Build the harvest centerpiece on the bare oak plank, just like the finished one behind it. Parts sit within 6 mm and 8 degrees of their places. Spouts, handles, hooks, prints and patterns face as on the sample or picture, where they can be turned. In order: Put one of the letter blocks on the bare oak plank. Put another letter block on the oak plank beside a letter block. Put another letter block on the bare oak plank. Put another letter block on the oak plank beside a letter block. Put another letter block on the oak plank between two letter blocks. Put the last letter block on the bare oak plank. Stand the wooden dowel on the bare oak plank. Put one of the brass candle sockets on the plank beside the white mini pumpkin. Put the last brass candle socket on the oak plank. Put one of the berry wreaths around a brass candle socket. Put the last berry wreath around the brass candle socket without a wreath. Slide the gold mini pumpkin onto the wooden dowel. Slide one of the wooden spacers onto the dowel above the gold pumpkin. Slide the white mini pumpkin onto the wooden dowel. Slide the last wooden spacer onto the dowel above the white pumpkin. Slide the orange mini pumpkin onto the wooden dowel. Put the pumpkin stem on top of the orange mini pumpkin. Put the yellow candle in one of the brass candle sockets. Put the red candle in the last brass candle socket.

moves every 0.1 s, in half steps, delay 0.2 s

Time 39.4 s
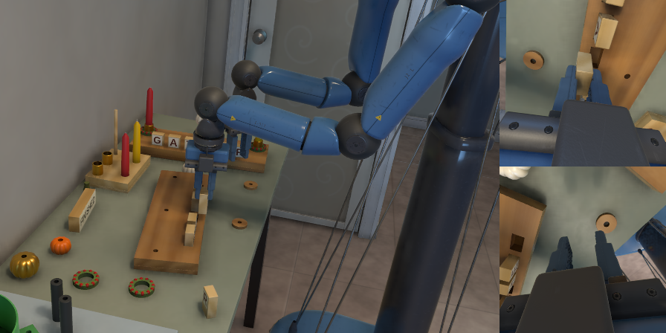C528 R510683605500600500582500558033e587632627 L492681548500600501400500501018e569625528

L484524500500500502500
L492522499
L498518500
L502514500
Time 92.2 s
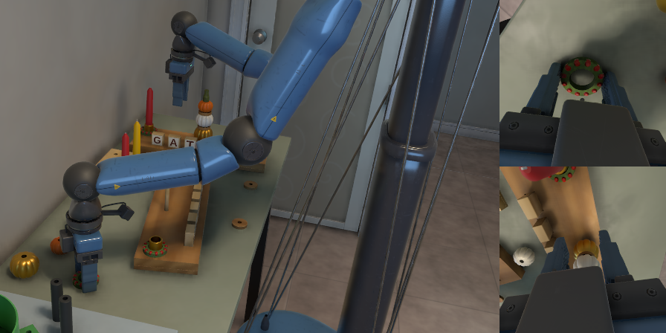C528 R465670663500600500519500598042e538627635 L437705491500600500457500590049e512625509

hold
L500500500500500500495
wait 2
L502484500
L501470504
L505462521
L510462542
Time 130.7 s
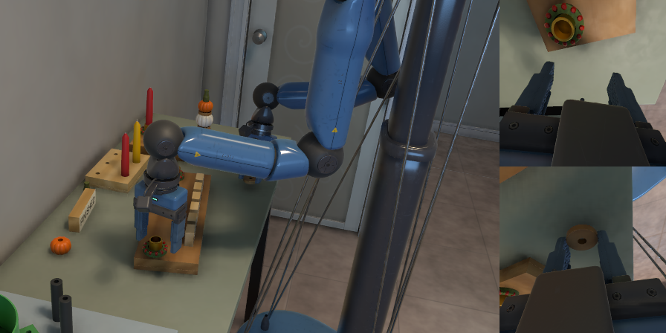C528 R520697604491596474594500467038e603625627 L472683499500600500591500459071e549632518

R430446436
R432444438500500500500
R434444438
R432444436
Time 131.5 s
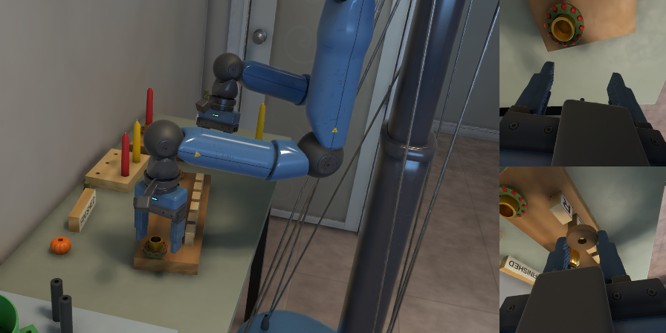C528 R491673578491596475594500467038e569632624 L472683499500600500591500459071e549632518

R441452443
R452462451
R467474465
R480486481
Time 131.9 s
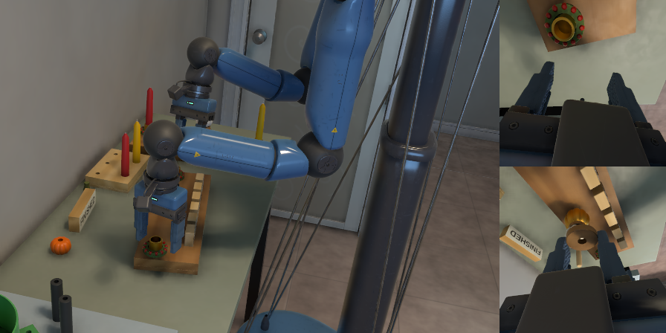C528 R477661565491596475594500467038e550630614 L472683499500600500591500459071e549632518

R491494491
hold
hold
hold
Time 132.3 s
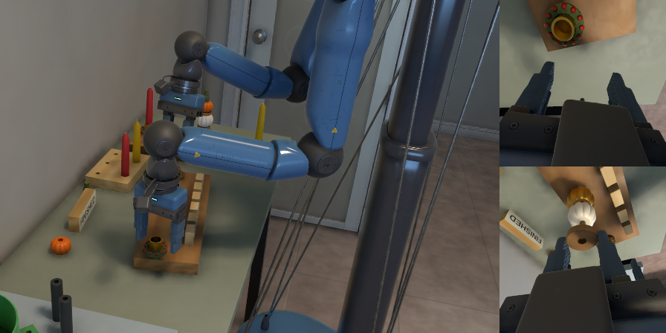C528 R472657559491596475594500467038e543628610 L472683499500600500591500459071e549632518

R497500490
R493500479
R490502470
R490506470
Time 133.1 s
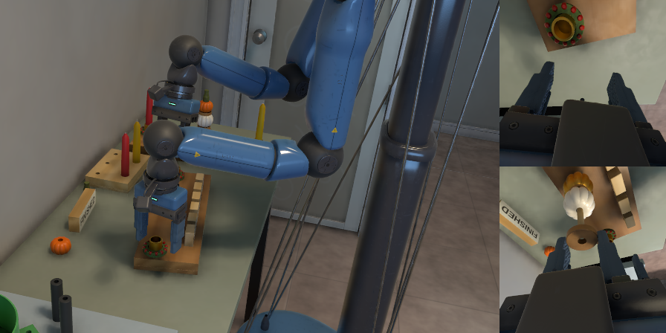C528 R469659552491596475594500467038e540626607 L472683499500600500591500459071e549632518

R502512502
R500512502
hold
hold
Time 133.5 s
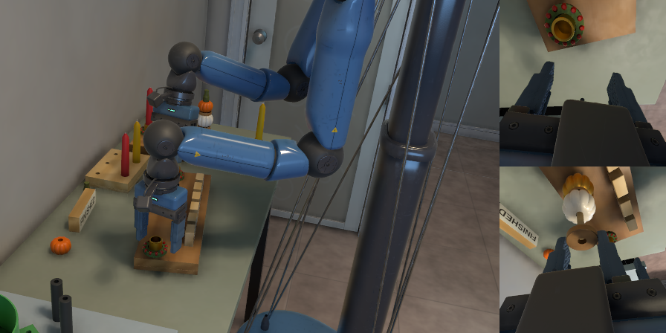C528 R469662552491596474594500467038e541627607 L472683499500600500591500459071e549632518

hold
R502512500
R502526500
R500536500
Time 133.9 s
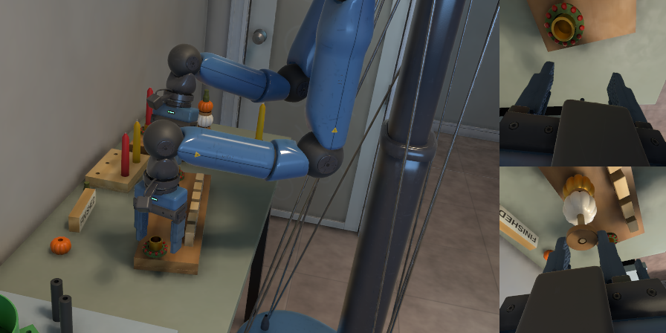C528 R469663552491596474594500467038e541627607 L472683499500600500591500459071e549632518

R500540500
R500532500
R500518500500500500514
R500506500
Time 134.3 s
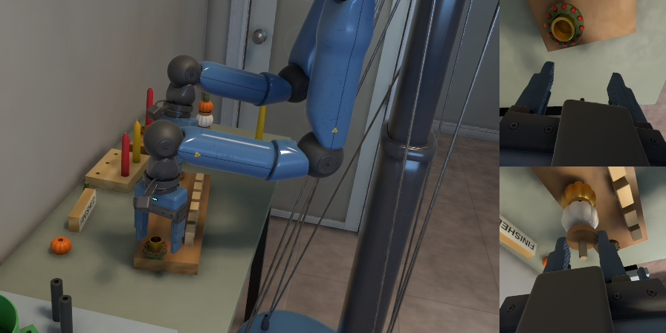C528 R469671552491596474594500467038e542627608 L472683499500600500591500459071e549632518

hold
hold
hold
R500500500
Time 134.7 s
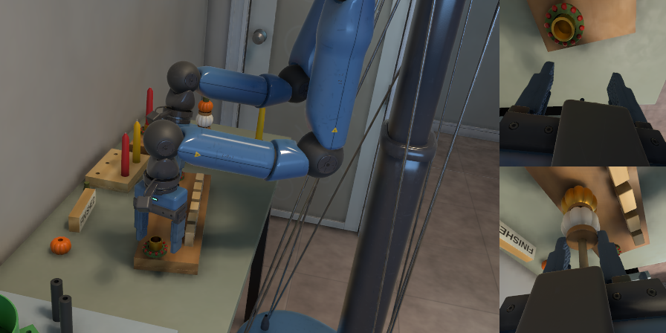C528 R469673552491596474594500467042e542627608 L472683499500600500591500459071e549632518

hold
hold
R501484504 L487500504498504500493
R505470511500498500500 L470502510496512501500
R507466521502492498500 L447506519493522505500
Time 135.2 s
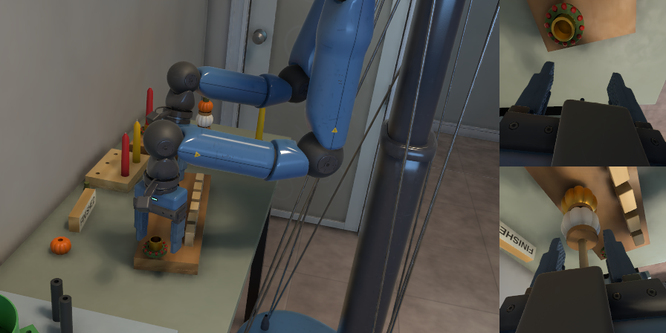C528 R469673552491596475594500467052e542627608 L472683499500600500591500459071e549632518

R507468533504484499500 L426508526491530507500
R502480545508474497500 L415508528489532507500
R494490556510468497500 L413506530489534509500
R475490565510468499500 L413506530490534511500
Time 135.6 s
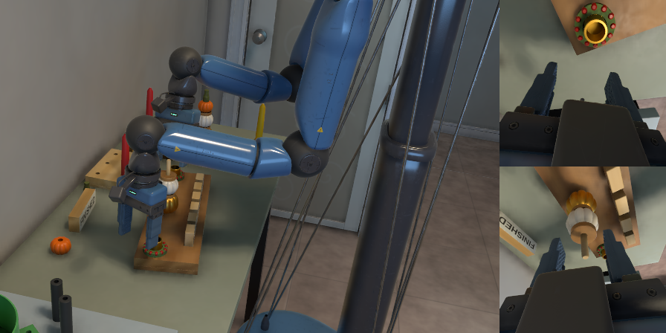C528 R471666558494597476597500475052e542628610 L459684503496600494582500443064e542632517

R458488569512468500500 L415506530490534511500
R454490568514466502500 L415506530492534511500
R457492565512466502500 L415508530492534511500
R461492561512468502500 L423506528494530511500
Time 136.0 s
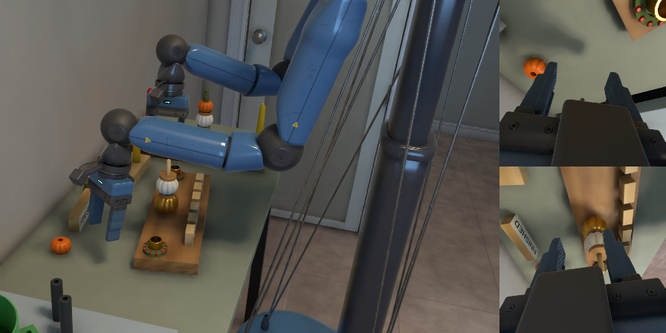C528 R464664573499599484600501501052e537626611 L439686510487598488564499423064e529630517

R461492561512468504500 L436504523495526509500
R456490567511466506500 L455502516497518508500
R451484572511466506500 L474500511499510506500
R456482571510470503500 L489500505
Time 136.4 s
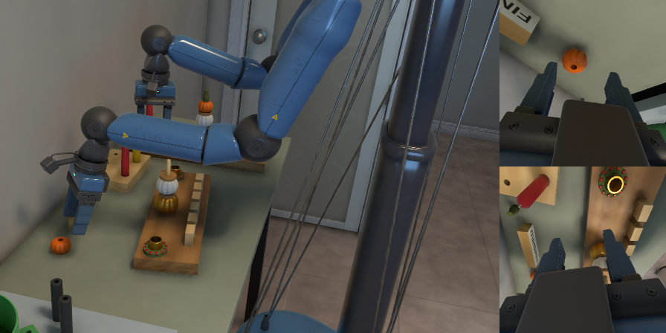C528 R455662587501600492596502526052e530623612 L423687516477597488546499411064e517627519

R463482561508476501500
R474486543506484499500 L500500500500500500500
R486490526504490499500
R494494511
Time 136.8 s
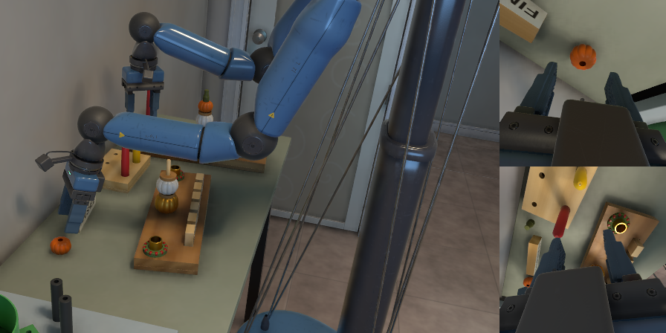C528 R446659602500600499589501546052e523620615 L421688517475596488544500410064e515627519

R500498502
hold
hold
L496514497
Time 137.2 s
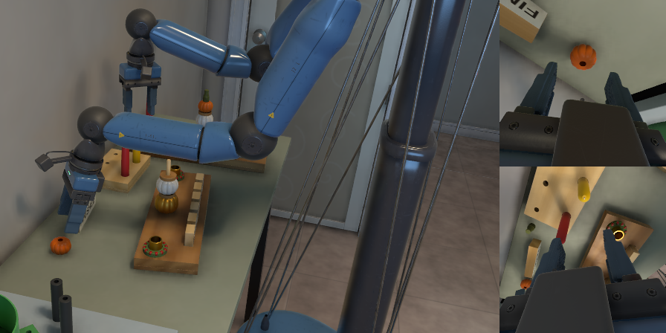C528 R444658604500600500587500549052e521619616 L421688517475596488544500410064e515626519

R500500500 L493534495
L487552492
L483560492
L489548492
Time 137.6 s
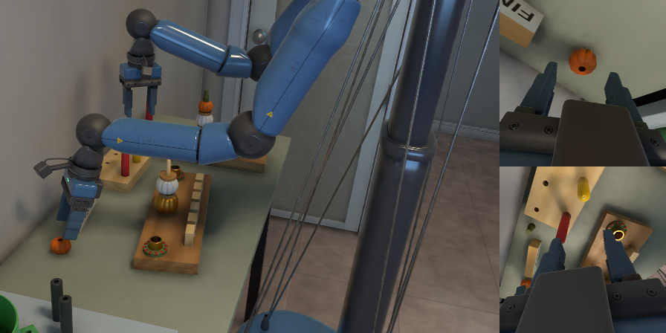C528 R444658604500600500587500549052e521619616 L420693516475596488544500410064e514626519

L493530495500500500474
L496516497
L498506500
hold
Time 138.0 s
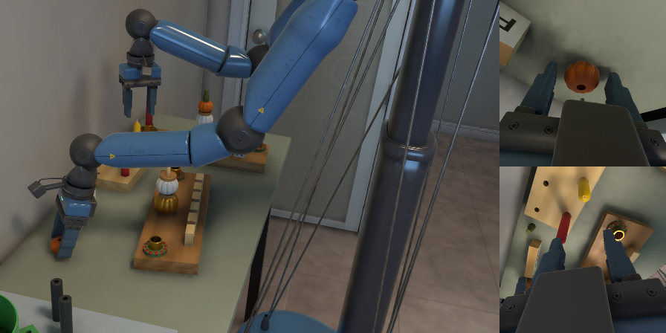C528 R444658604500600500587500549052e521619616 L417703515476596488544500410064e509624519

hold
hold
hold
hold
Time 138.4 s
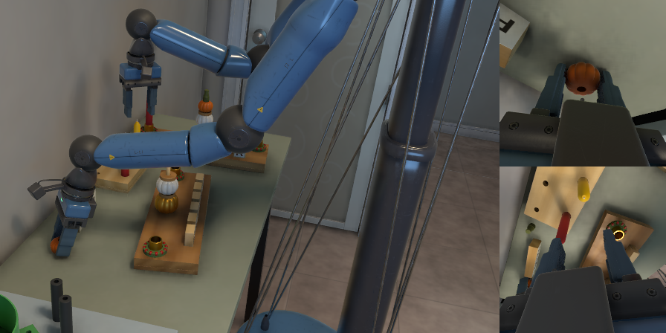C528 R444658604500600500587500549052e521619616 L417703515476596488544500410043e508623519

L500500500500500502493
L500500500500500502504
hold
hold
L502482500
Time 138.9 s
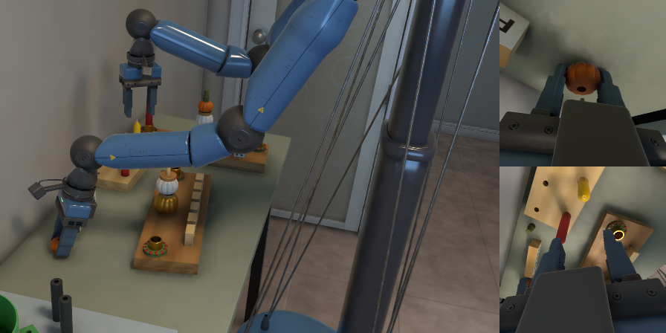C528 R444658604500600500587500549052e521619616 L417703515475596488544500410043e508624519

L506464503500502498500
L521448511500506500500
L542440520500510500500
L565440529500516500500
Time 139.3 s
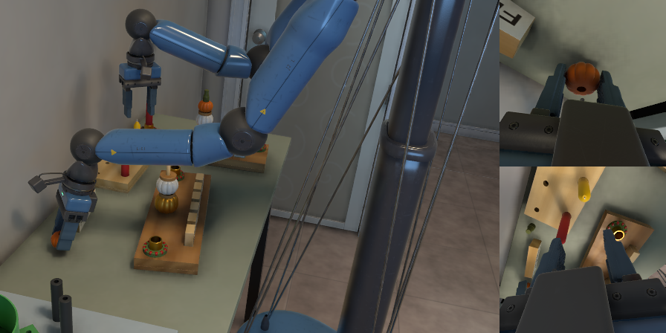C528 R444658604500600500587500549052e521619616 L418698515475596488542500409043e510624519

L579442539500520500500
L583442542500522498500
L581440540500522498500
L581442540500520498500
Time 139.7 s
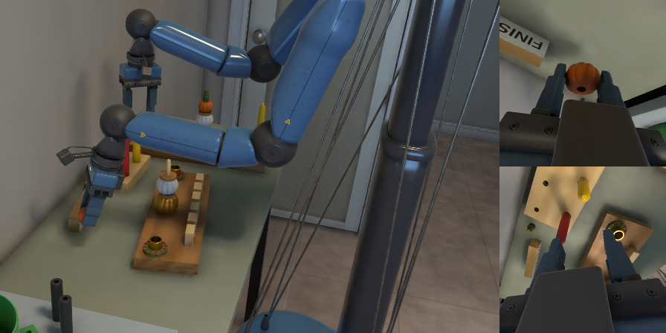C528 R444658604500600500587500549052e521619616 L433685522473596492531500405043e526630520

L585444542500522498500
L585442540500524498500
L585442540500522498500
L585444544500522498500
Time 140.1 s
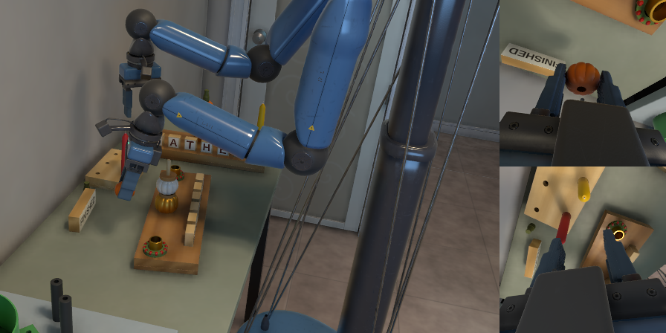C528 R444658604500600500587500549052e521619616 L451672531473596496514500401043e542632519

L580448548500522498500
L570460550502518500500
L556472550502514500500
L539484540500508500500
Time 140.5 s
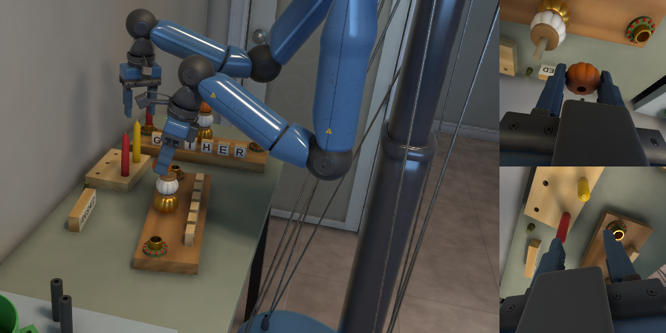C528 R444658604500600500587500549052e521619616 L469660541473596500498500400043e554632516

L523492525500504500500
L510498514
hold
hold
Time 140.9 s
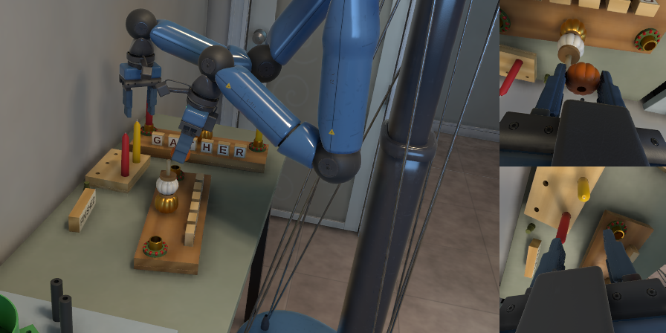C528 R444658604500600500587500549052e521619616 L477656548473596502493500400043e557632512

hold
L489498509
L479500517
L472502524
L468504526
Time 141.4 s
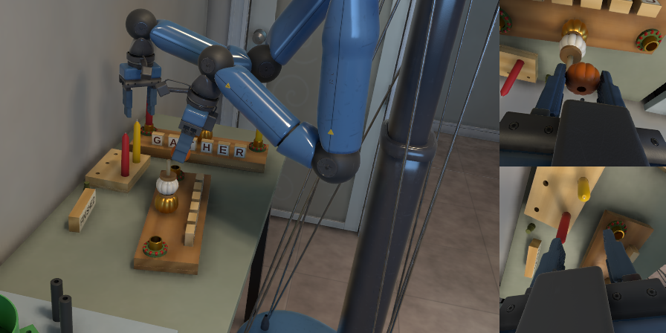C528 R444658604500600500587500549052e521619616 L476656549473596502493500400043e556632513

L477510517
L489516509
L498516502
L502514500
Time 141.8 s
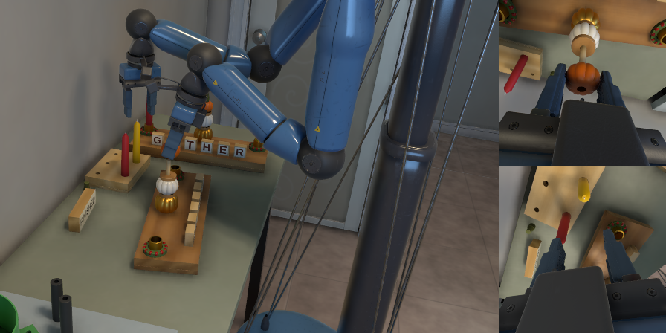C528 R444658604500600500587500549052e521619616 L470658554473596502493500400043e550632516

L502512500
L500510500
L500506500
L500502500
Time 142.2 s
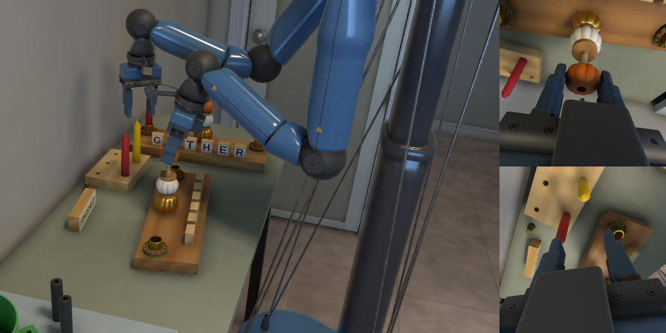C528 R444658604500600500587500549052e521619616 L469662554473596502493500400043e551632516

hold
hold
L500508500
L500520500
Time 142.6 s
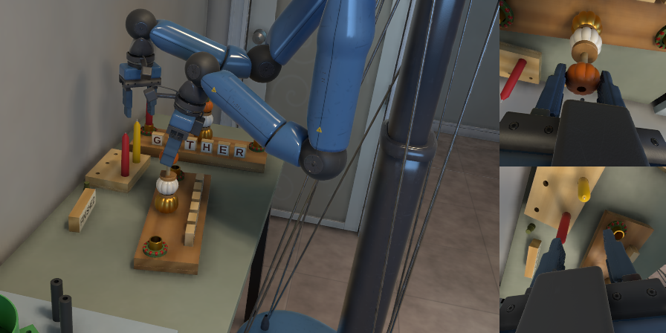C528 R444658604500600500587500549052e521619616 L469663554473596502493500400043e551632516

L500528500
L502530500
L502524500
L500514500500502500514
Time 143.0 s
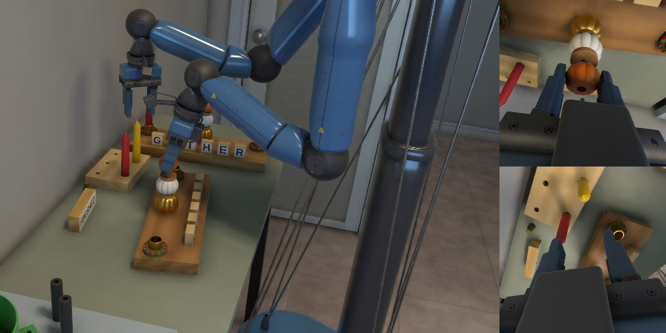C528 R444658604500600500587500549052e521619616 L469667554473596502493500400043e552632515

hold
L500500500
hold
hold
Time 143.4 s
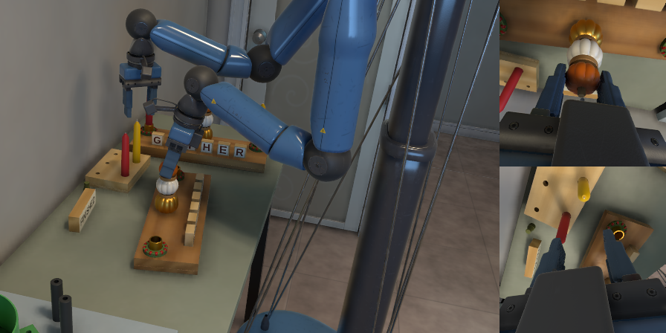C528 R444658604500600500587500549052e521619616 L469670554473596502492500400043e553632515

hold
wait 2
R500500514502490502500 L504484499
R498502532502476502500 L508468499500498500482
R496504556501458504500 L510454499500496500500
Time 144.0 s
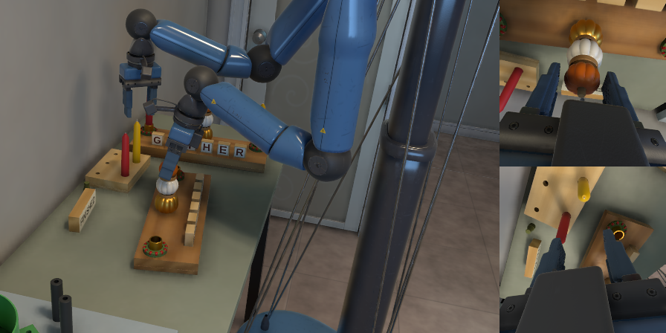C528 R444658604500600500587500550052e521619616 L469670554473596502492500400057e553632515

R495504576501442504500 L502450498500492498500
R496500586502434502500 L472466496499474494500
R496498588502432500500 L442488498499454490500
R497498578501438496500 L427508502500440486500
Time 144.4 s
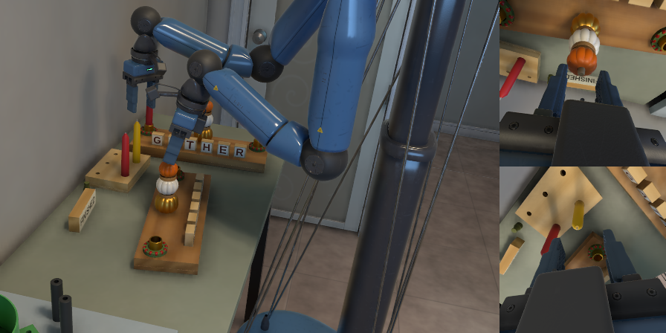C528 R444658618497600501564501577052e522620620 L470660554474597501498500400039e551632515

R499498564501448494500 L424520508502434484500
R500498544501464496500 L434526513506432487500
R503498525500478498500 L447528517510430487500
R505498511 L457528520512430490500
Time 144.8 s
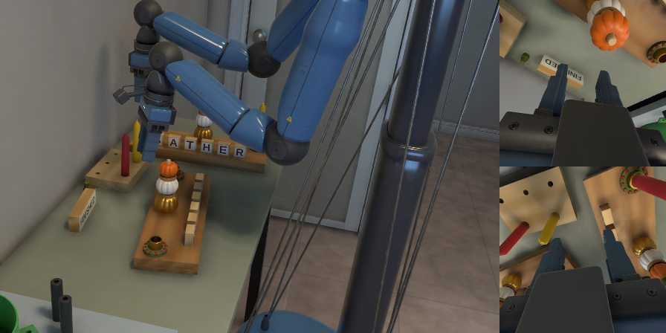C528 R443658634499600500525500597052e521619627 L454663555486599492543499410039e533631525

L460530525514432490500
L460532527516432490500
L458532526517430492500
R498500500 L458534526517430494500
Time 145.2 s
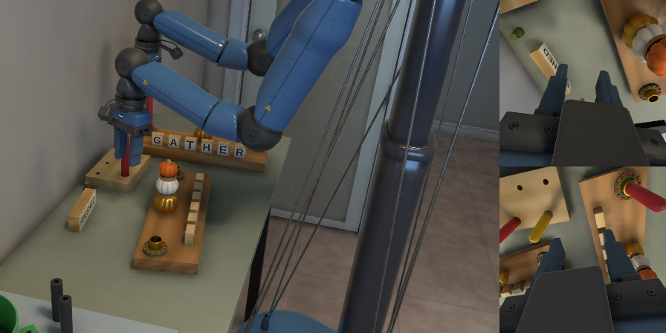C528 R444658636500600500519500598052e521619629 L444670560499600497583499445039e518627530

L456532526518430499500
L456532526518432501500
L456532526518432501500
L454530526520430505500
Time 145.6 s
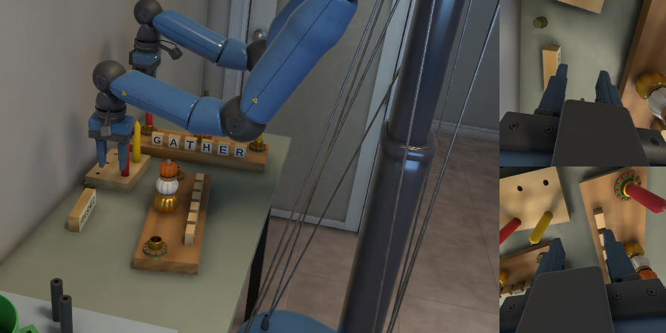C528 R443658636500600500519500598052e520619628 L434677566501599511600500496039e510623532

L454532524517432506500
L458528522515442508500
L465522517513452508500
L478516511507466507500
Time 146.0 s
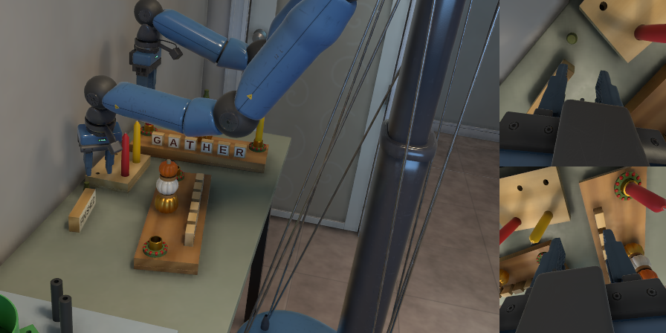C528 R443658636500600500519500598052e520619628 L424685571490597522589499546039e506621532

L487508508503480505500
L495502503502490502500
hold
hold
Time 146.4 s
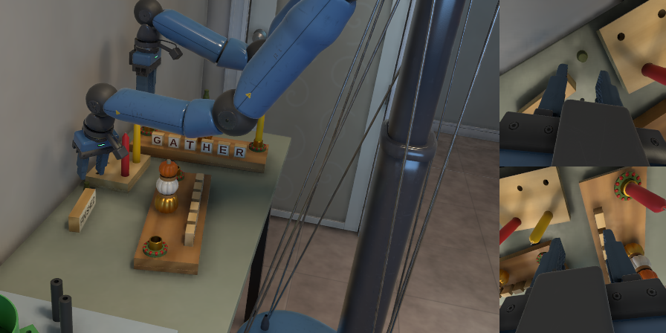C528 R443658636500600500519500598052e520619628 L419688574481595523576500565039e505621533

L500500500
hold
L500502500
L497516504
L495532507
L490550513
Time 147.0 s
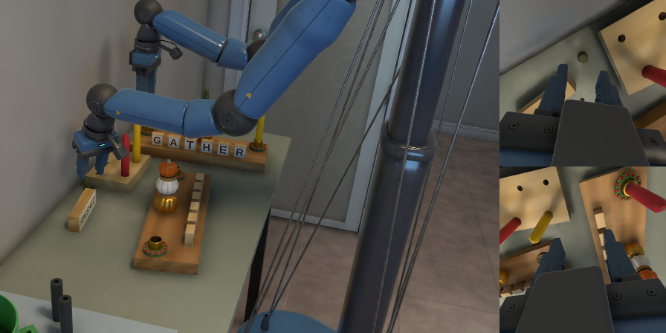C528 R443658636500600500519500598052e520619628 L419688574480595523576500565039e505621533

L486560514
L488550512
L493530507500500500469
L497514504
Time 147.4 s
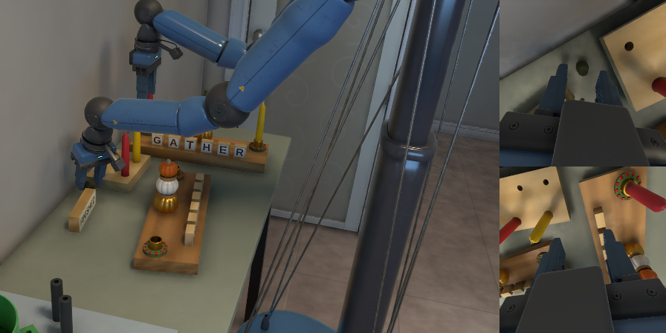C528 R443658636500600500519500598052e520619628 L417699576480595523576500565039e499617536

L500506502
hold
hold
hold
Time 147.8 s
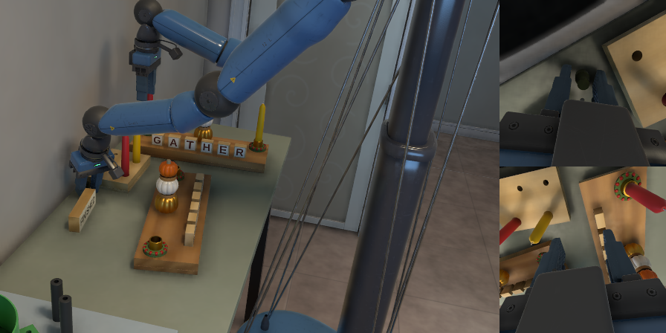C528 R443658636500600500519500598052e520619628 L416703577480595523576500565023e495613538

hold
hold
L502482498
L506464499502500502500
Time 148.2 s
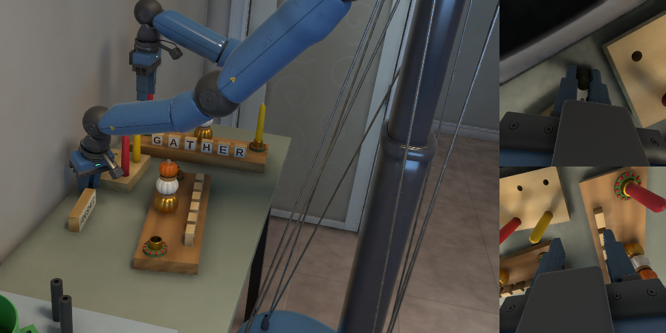C528 R443658636500600500519500598052e520619628 L416703577480595523576500565017e495613538

L521448497502498502500
L539436493502496502500
L561432486504492503500
L576434476502488500500
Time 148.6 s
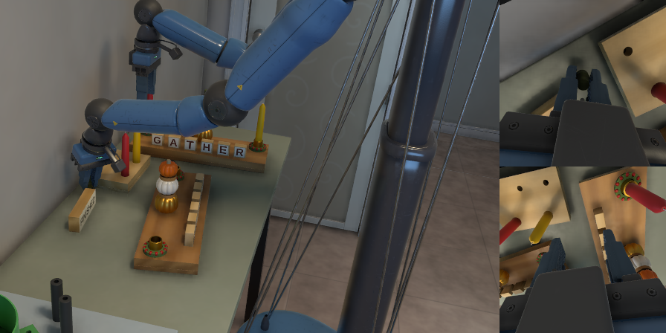C528 R443658636500600500519500598052e520619628 L418696577479595524575500566017e502618535

L581434469500488500500
L578432464500488498500
L578434463500486498500
L578434464500486498500
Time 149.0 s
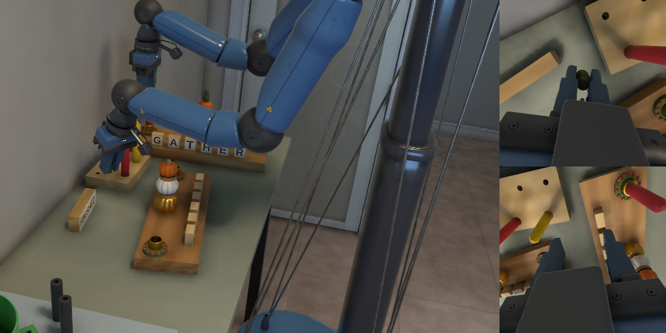C528 R443658636500600500519500598052e520619628 L433681572476594523570501571017e521628528

L580436465500488498500
L580438463500488498500
L576448464498490498500
L567460469498492498500
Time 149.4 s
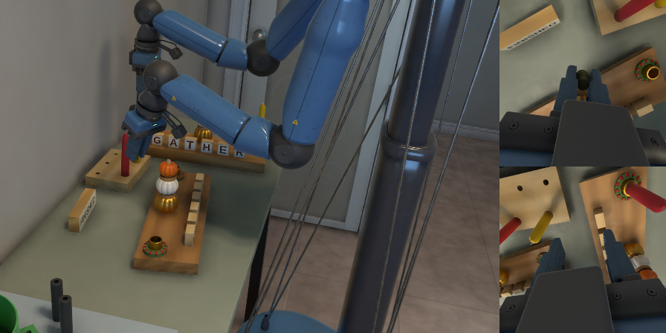C528 R443658636500600500519500598052e520619628 L450666564474594521563500578017e537632522

L548476476498494498500
L531490484498496498500
L515498492
hold
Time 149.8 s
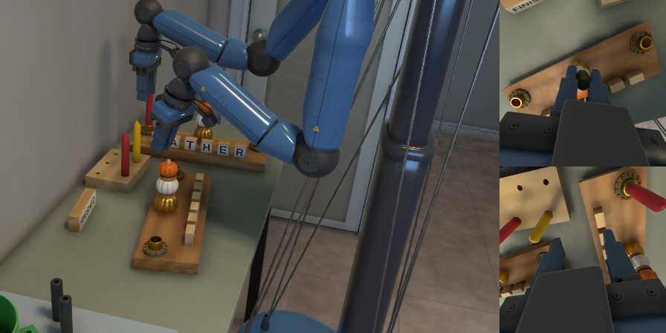C528 R444658636500600500519500598052e520619628 L465657557474595518557500582017e548632517

L500500500
hold
hold
L509502495
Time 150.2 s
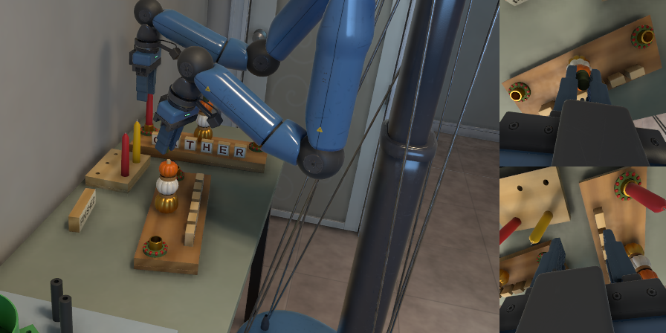C528 R443658636500600500519500598052e520619628 L466657556474595518557500582017e550632517

L518504488
L516510490
L509518495
L504520499
